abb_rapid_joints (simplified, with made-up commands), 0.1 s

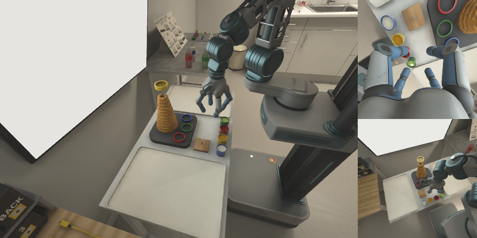R joints 12 -56 -6 141 0 46 110, 396 126 161, 0 -1 -100, 39 -92 1, 66, tips 0 -43 158, 43 0 157, 0 42 157, -42 0 158. Torso joints 581. Base. Camera 351 716 632, 25 -69 -67, -96 -29 -6
MoveAbsJ [12.4,-55.7,-6.2,140.5,0.5,45.8,109.8], v10, fine, tool0;
g_MoveTo 66.1;
Set_thumb [0.0,-42.8,157.5];
Set_index [42.5,0.0,157.5];
Set_middle [0.0,42.3,157.5];
Set_ring [-42.1,0.0,157.8];
Set_torso [580.7];
Set_base [0.0,0.0,0.0];

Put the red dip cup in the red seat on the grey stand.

MoveAbsJ [17.7,-65.8,-2.1,144.0,-0.1,38.1,105.4], v500, fine, tool0;
g_MoveTo 63.6;
Set_thumb [0.0,-41.8,157.5];
Set_index [41.0,0.0,157.5];
Set_middle [0.0,41.3,157.5];
Set_ring [-41.4,0.0,157.8];
Set_base [0.1,0.0,0.0];
